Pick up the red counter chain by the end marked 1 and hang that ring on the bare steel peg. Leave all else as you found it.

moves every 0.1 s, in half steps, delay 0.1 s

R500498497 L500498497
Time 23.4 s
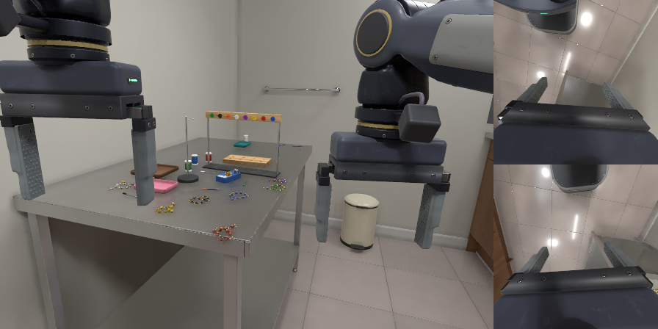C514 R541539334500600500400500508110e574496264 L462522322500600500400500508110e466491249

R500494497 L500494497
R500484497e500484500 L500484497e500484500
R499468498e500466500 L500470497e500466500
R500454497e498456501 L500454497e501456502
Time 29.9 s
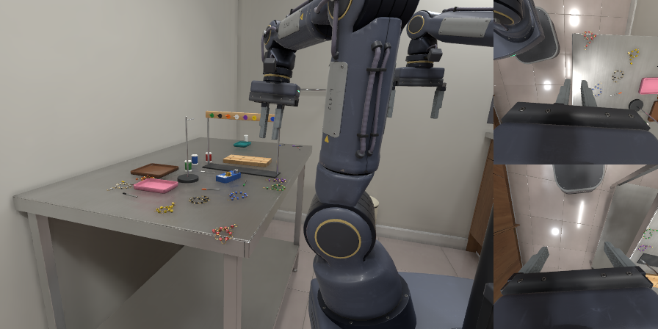C514 R615511458500600500400500507110e648468389 L511528425487598487409493542020e544464359

L449588455487524506500
L450592457487524506500e498500514
L456594462487522506500e490498524
L461596466486522505500
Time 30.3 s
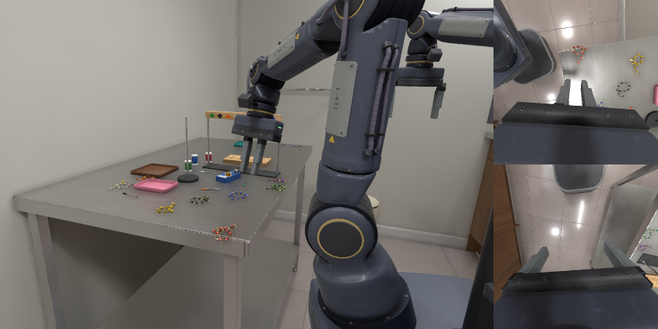C514 R615511458500600500400500507110e648468389 L500548417480596481418495557020e544463362

L473588475486524505500
L481574484488524504500
L491556491491518504500
L497544495492514503500
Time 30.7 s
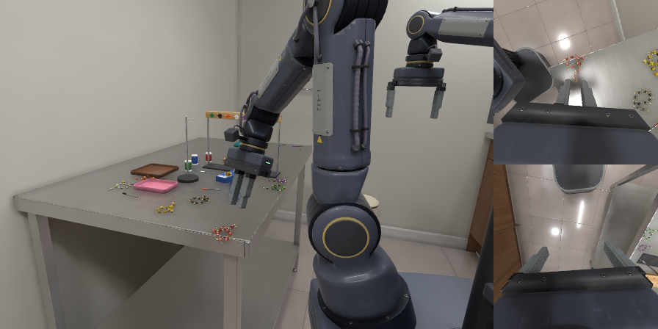C514 R615511458500600500400500507110e648468389 L496563413475594475428499569020e536464366

L499522498
L500506500
L502498499500500500500
hold
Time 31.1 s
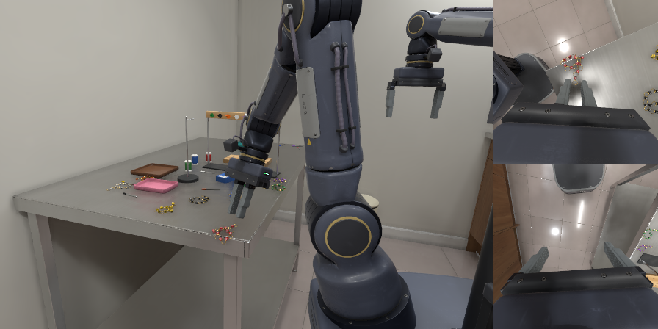C514 R615511458500600500400500507110e648468389 L496568413473593474431500572020e528465368

hold
L498502497
L497506495
L498510494
L498510494
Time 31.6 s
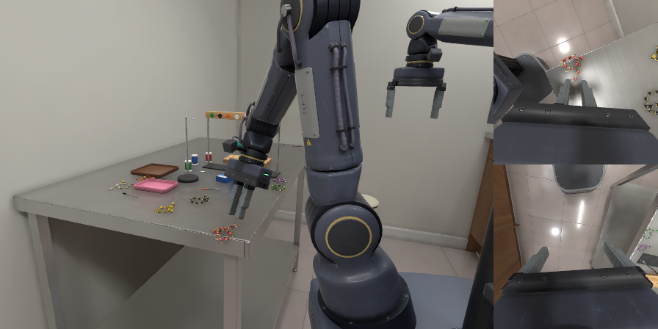C514 R615511458500600500400500507110e648468389 L495568413473593474431500572020e527465369

L497508492500498500500
L497508492
L499508496
L500508497
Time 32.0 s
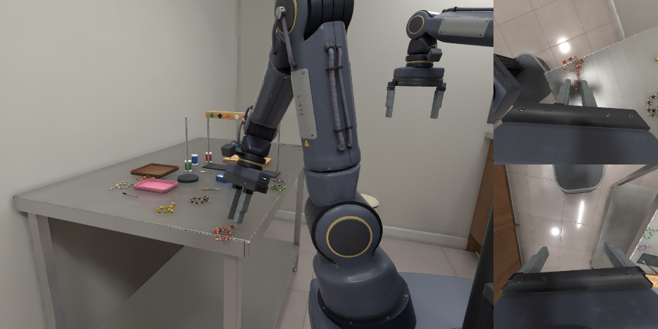C514 R615511458500600500400500507110e648468389 L494571411473593474430500572020e524465369

L500510497
L499510498
L502508499
L502504499
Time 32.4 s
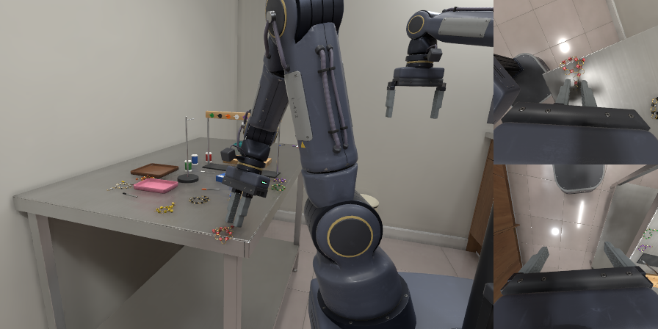C514 R615511458500600500400500507110e648468389 L494573411473593474430500571020e520466369

L502502499
L500502497
L500502497
L500498497
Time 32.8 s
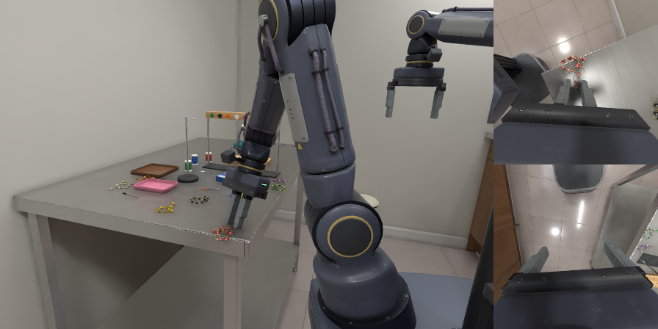C514 R615511458500600500400500507110e648468389 L494574412473593474430500572020e519467369

hold
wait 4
L502498499500500500497
L502498499500500500496
hold
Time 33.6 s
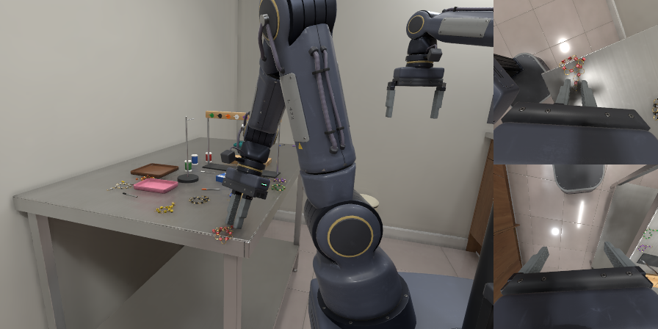C514 R615511458500600500400500507110e648468389 L494574412473593474430500572020e519467369

hold
hold
L500500497500500500497
hold
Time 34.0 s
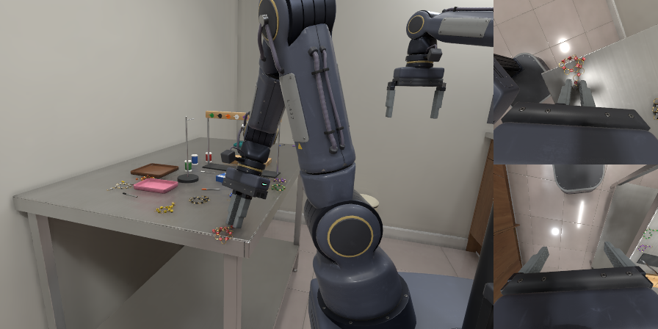C514 R615511458500600500400500507110e648468389 L494574412473593474430500572013e519467369

L500498497500500500497
hold
hold
hold
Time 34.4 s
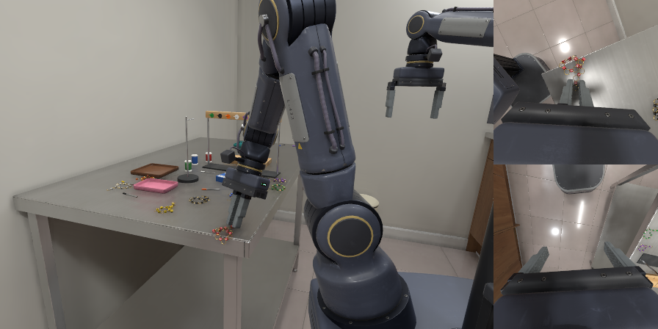C514 R615511458500600500400500507110e648468389 L494574411473593474430500572012e519467369

hold
hold
hold
L503498498
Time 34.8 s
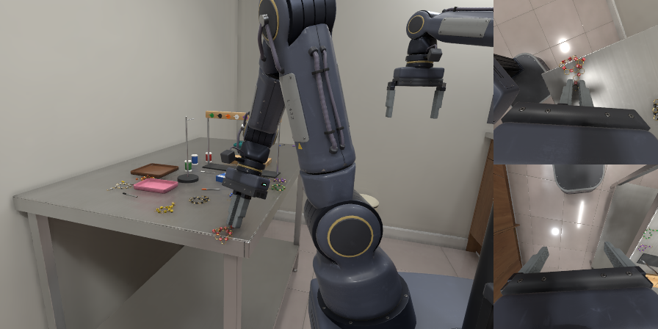C514 R615511458500600500400500507110e648468389 L494574411473593474430500572011e519467369

hold
hold
L500498497
hold
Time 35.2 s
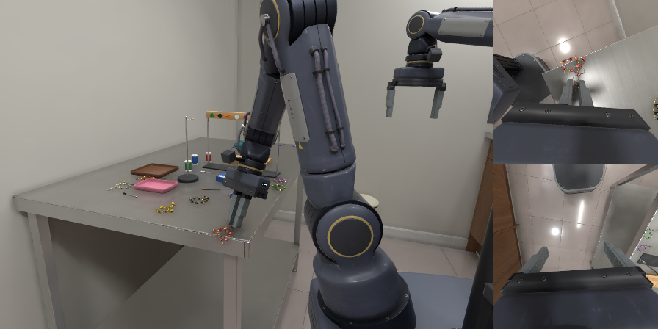C514 R615511458500600500400500507110e648468389 L494574411473593474430500572011e520467369

hold
L500486497
L499470498
L497452500
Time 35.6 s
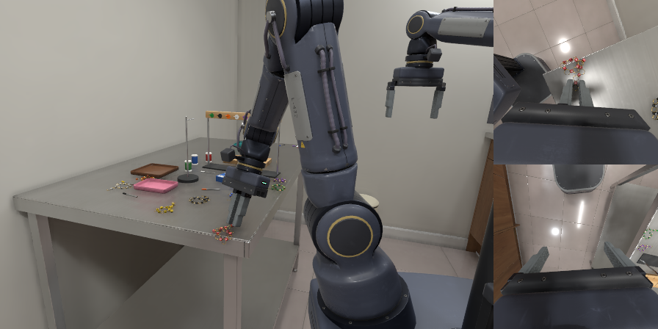C514 R615511458500600500400500507110e648468389 L494571411473593474430500572011e525465369

L496440498501500502500
L493424497505492507500e583492483
L492410499510482510500e583496478
L490406497512474514500e581502479
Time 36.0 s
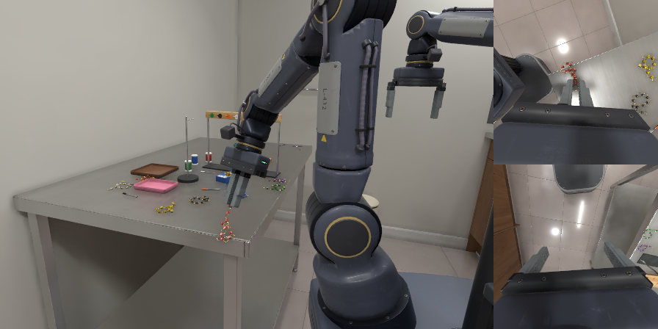C514 R615511458500600500400500507110e648468389 L493555411471593475426495567011e543463366

L492404496516470518500e579506483
L493406497518468519500e573508485
L495408496520468518500e562510490
L497406495520466518500e557512494
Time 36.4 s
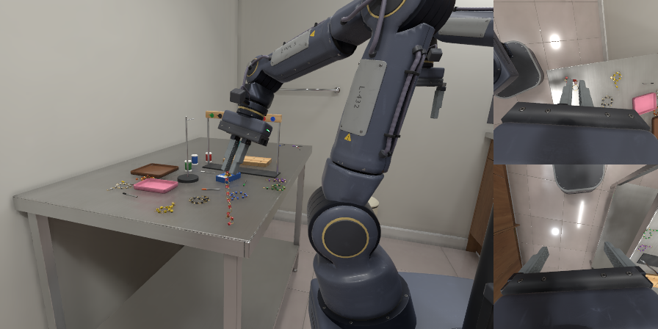C514 R615511458500600500400500507110e648468389 L491538411465592480416479550011e556464363

L498408497519468516500e550512499
L500426497515474514500e536510502
L500448497511482509500
L500472497506490505500
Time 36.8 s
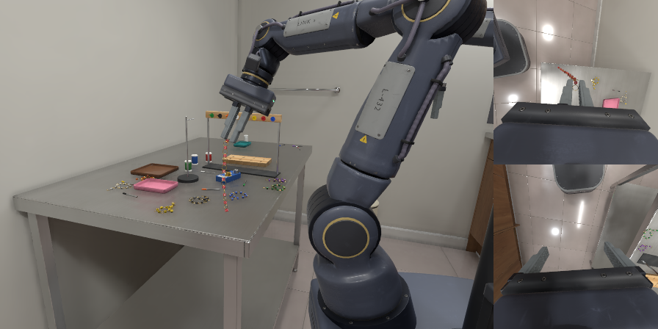C514 R615511458500600500400500507110e648468389 L491520411459590484411464527011e566467362

hold
hold
hold
hold
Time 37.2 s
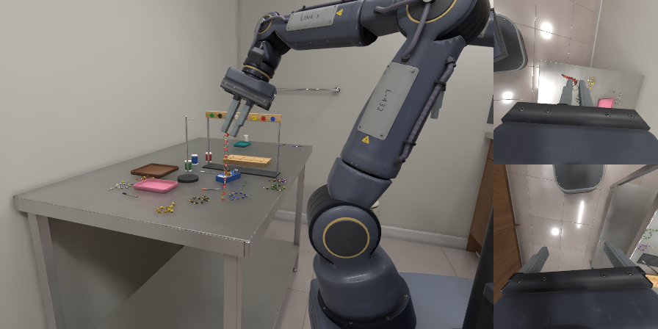C514 R615511458500600500400500507110e648468389 L491518411458590484410463524011e568467362

hold
L498500497
hold
hold
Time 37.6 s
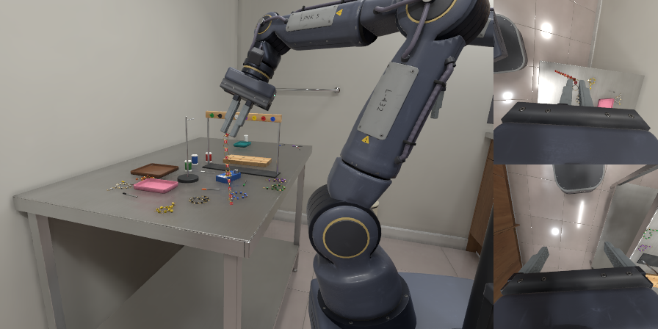C514 R615511458500600500400500507110e648468389 L491518411458590484410463524011e568467362

hold
hold
hold
hold
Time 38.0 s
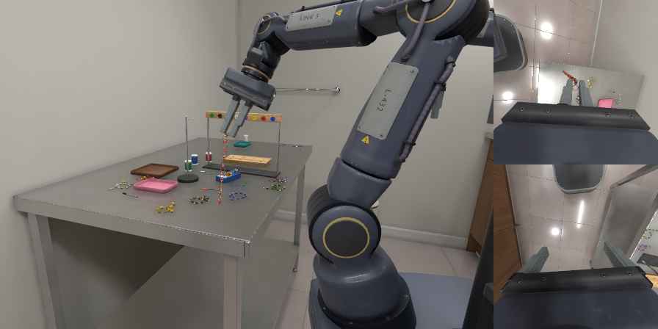C514 R615511458500600500400500507110e648468389 L491518411459590484410463524011e568467362

hold
hold
hold
hold
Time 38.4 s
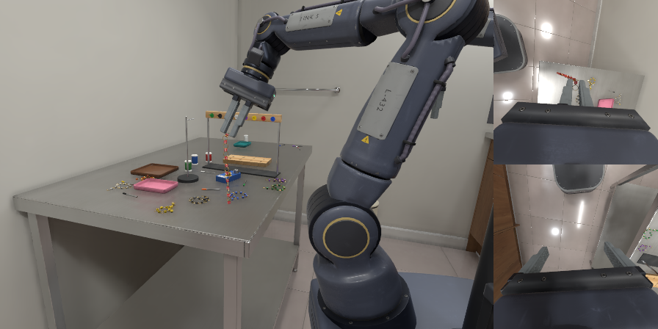C514 R615511458500600500400500507110e648468389 L491518411458590484410463524011e568467362

hold
hold
hold
hold
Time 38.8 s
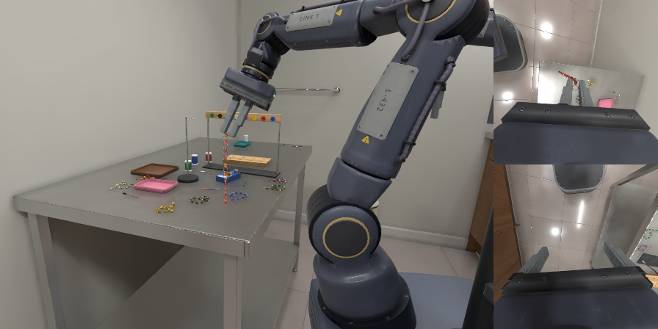C514 R615511458500600500400500507110e648468389 L491518411458590484410463524011e568467362

hold
hold
hold
hold
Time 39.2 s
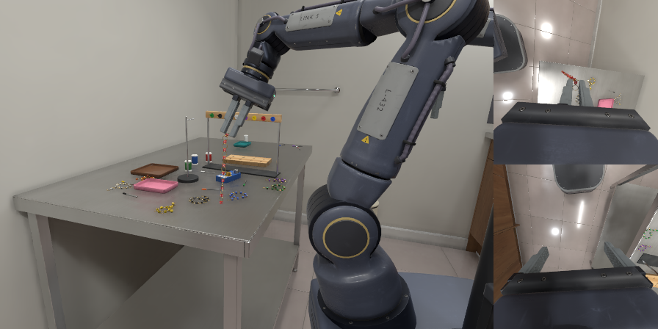C514 R615511458500600500400500507110e648468389 L491518411458590484410463524011e568467362

hold
hold
hold
hold
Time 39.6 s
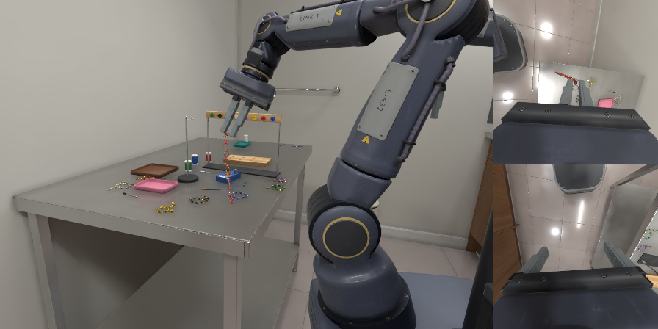C514 R615511458500600500400500507110e648468389 L491518411458590484410463524011e568467362

hold
hold
hold
hold
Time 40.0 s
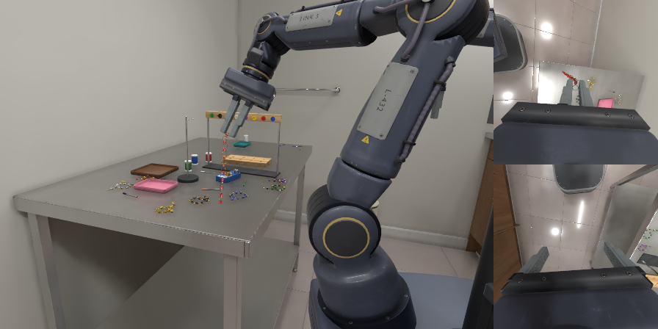C514 R615511458500600500400500507110e648468389 L491518411458590484410463524011e568467362

hold
hold
hold
L496496518509488506500
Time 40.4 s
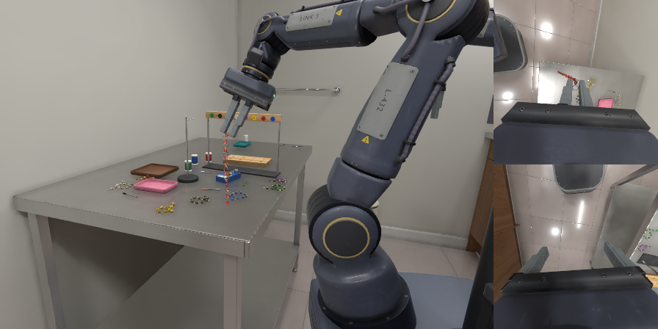C514 R615511458500600500400500507110e648468389 L491518411458590484410463524011e568467362

L488494543518476512500
L485492569526466516500
L482492589531460520500
L483494600534458520500
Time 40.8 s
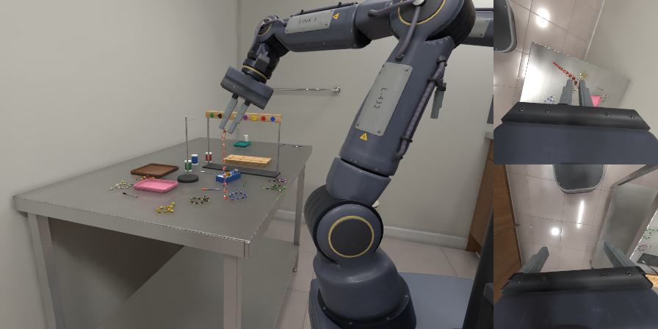C514 R615511458500600500400500507110e648468389 L488517422453588488412453501011e568467369

L486496601536458519500
L486496601540458518500
L485496604540460518500
L484496605542460517500
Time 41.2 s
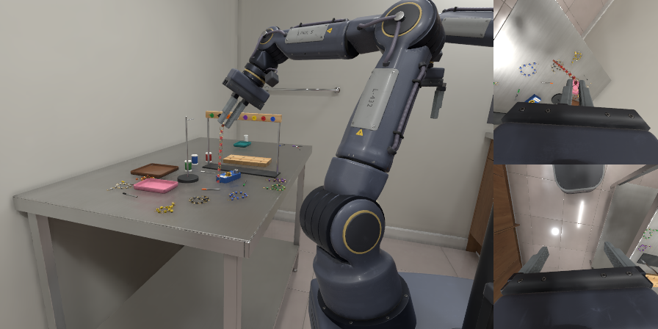C514 R615511458500600500400500507110e648468389 L485517444444583494425447461011e570470387

L484498605542462517500
L483498603543462516500
L481500604545462515500
L477500602546464514500
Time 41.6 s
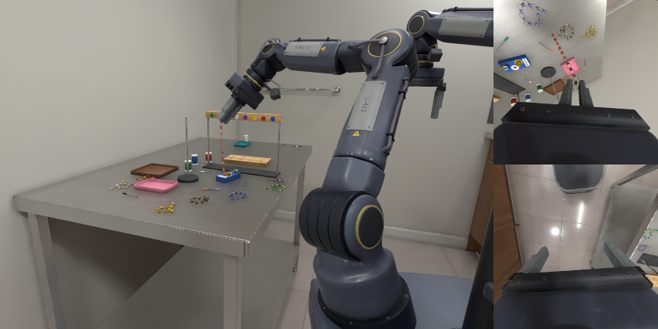C514 R615511458500600500400500507110e648468388 L481517469435576501450458424011e572481411

L474500605546466514500
L470502602547466511500e477562582
L465504596547468511500
L459504583549468510500
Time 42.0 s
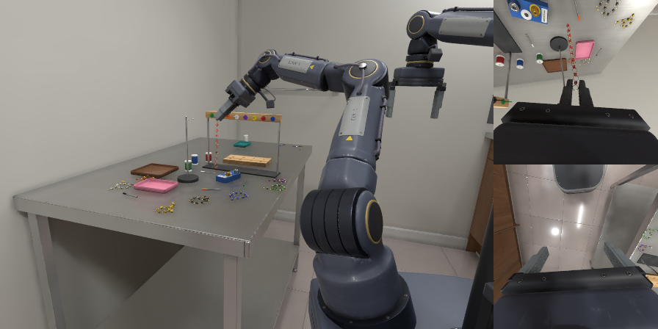C514 R615511458500600500400500507110e648468388 L475518491427568507476485404011e567494428

L454504570551468510500
L453504548551472510500
L457504533550474509500
L464500515542478507500
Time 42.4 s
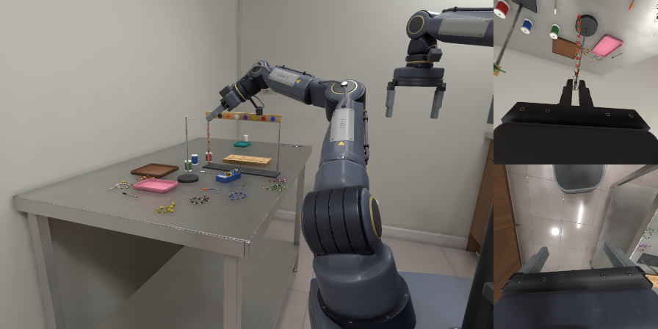C514 R615511458500600500400500507110e648468388 L466520502422561513495515401011e561501435

L473500507531484505500
L486500500517492503500
hold
L500496497
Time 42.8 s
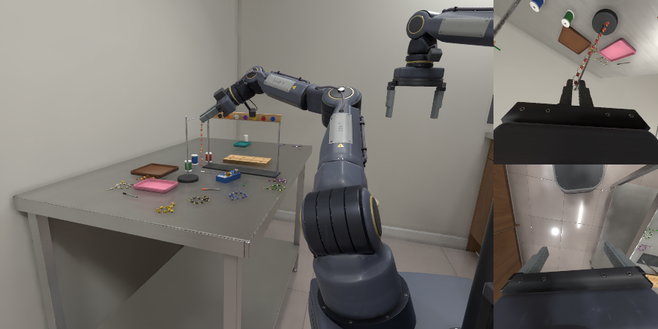C514 R615511458500600500400500507110e648468388 L461520504419556516505534406011e560505438

hold
hold
hold
hold
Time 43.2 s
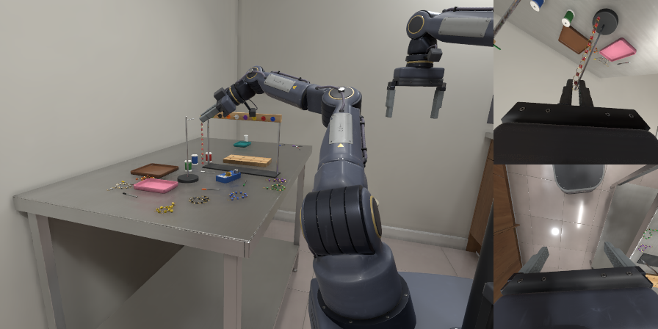C514 R615511458500600500400500507110e648468388 L461520504419556516505534406011e560505438

hold
hold
hold
hold
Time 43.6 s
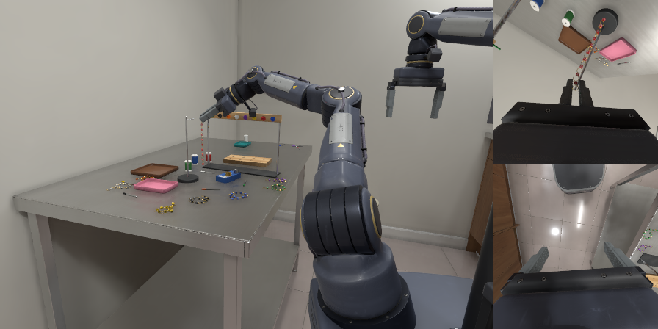C514 R615511458500600500400500507110e648468388 L461520504419556516504534406011e560504438

hold
hold
hold
hold
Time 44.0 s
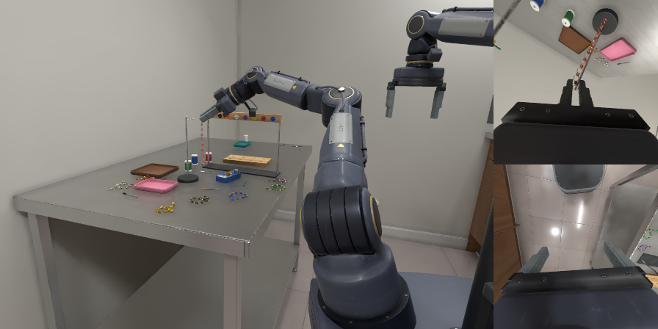C514 R615511458500600500400500507110e648468388 L461520504419556516504534406011e560504438

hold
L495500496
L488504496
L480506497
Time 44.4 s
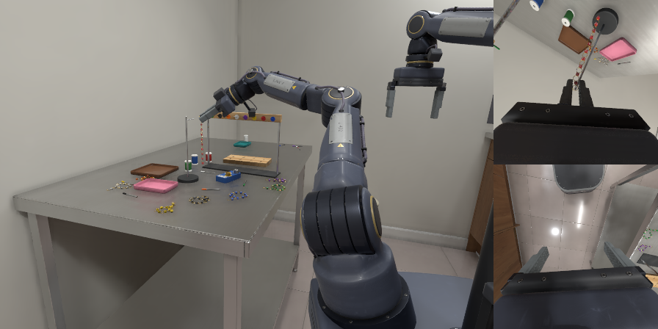C514 R615511458500600500400500507110e648468388 L460520504419556516504534406011e560504438

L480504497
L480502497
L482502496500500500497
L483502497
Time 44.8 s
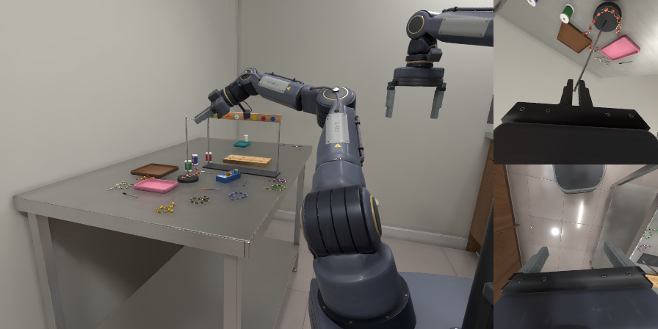C514 R615511458500600500400500507110e648468388 L455522504419556516505533406010e556505439

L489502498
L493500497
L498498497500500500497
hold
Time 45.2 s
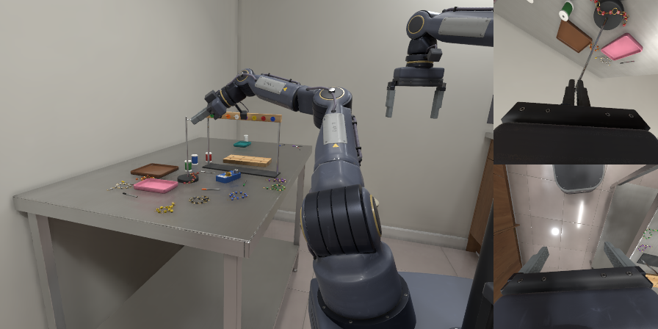C514 R615511458500600500400500507110e648468388 L453522504419556516505533406003e555505439

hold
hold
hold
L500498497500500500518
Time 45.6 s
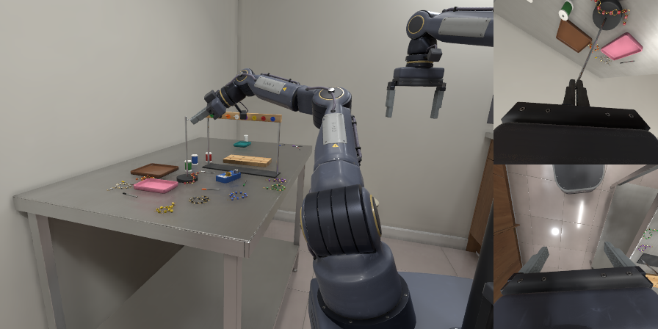C514 R615511458500600500400500507110e648468388 L453522504419556516505533406002e555505439

hold
hold
hold
hold
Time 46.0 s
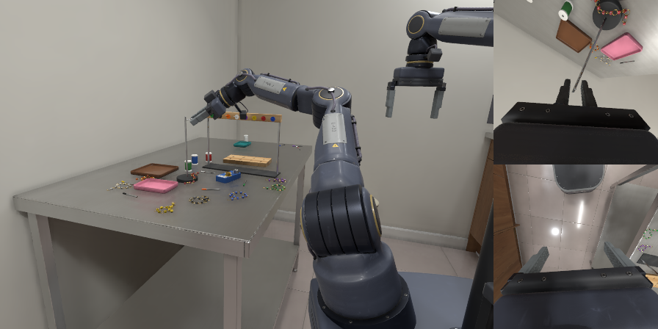C514 R615511458500600500400500507110e648468388 L453522504419556516505533406020e555505439

L505496497
L510496497
L518494497
L522492497
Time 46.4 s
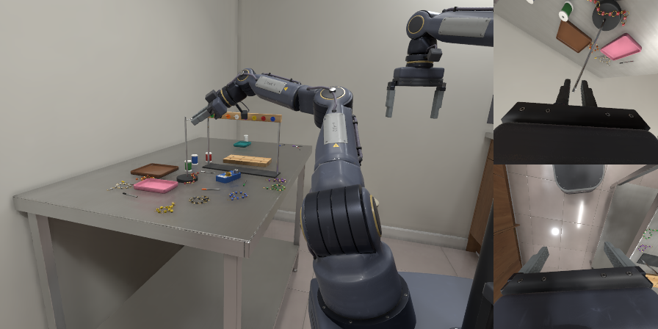C514 R615511458500600500400500507110e648468388 L454522504419556516505533406020e555505439

L528488498495504496500
L534484496489508491500
L535478495481514484500
L534474496477518477500
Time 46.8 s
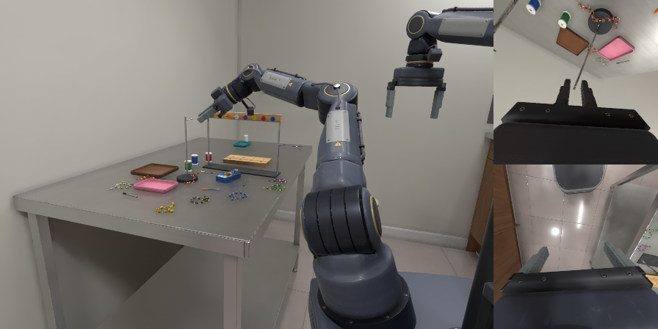C514 R615511458500600500400500507110e648468388 L462519503423562516501526403020e557500436

L528470495475522476500
L521468495475524476500
L517464496475526476500
L510460497478526476500
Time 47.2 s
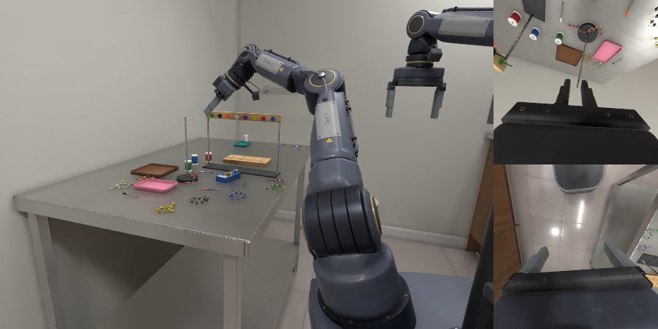C514 R615511458500600500400500507110e648468388 L466512503438577515487508401020e543494433

L505466497483522480500
L504474495486520483500
L503484490492514489500
Le456514497
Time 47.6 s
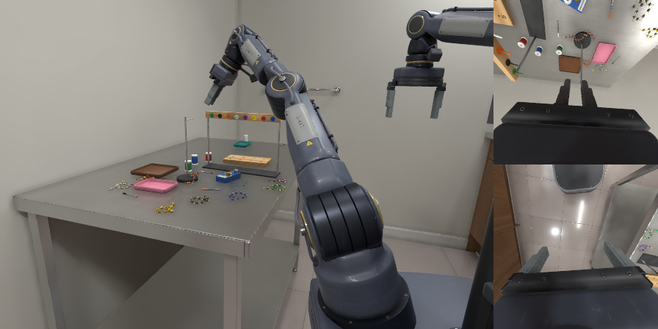C514 R615511458500600500400500507110e648468388 L467506502449585514474500403020e526497433

hold
hold
hold
hold
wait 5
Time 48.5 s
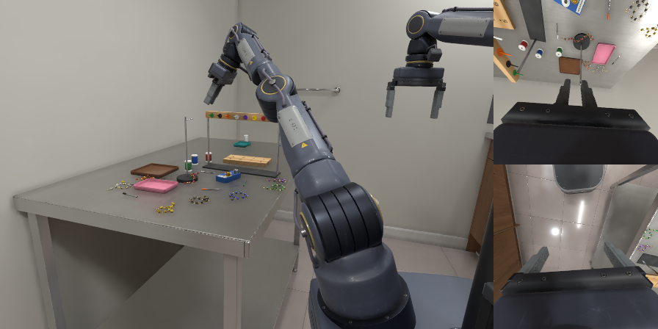C514 R615511458500600500400500507110e648468388 L467506502451586514473501404020e520499433

L502502486489518498500e529482496
L505506472476538497500e547470491
L507508458466556497500e552462483
L505512448462568495500e541462475
